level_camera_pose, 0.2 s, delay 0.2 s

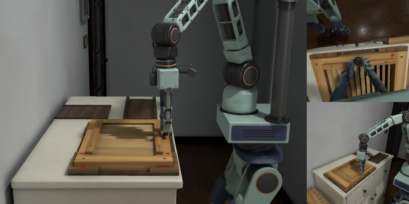R 42 408 1305, 2 100 1, 19 0 -98, 27. Base. Camera 480, 0 25 97, 100 -1 0
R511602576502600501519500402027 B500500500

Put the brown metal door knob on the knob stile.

R511603576502600501519500402016
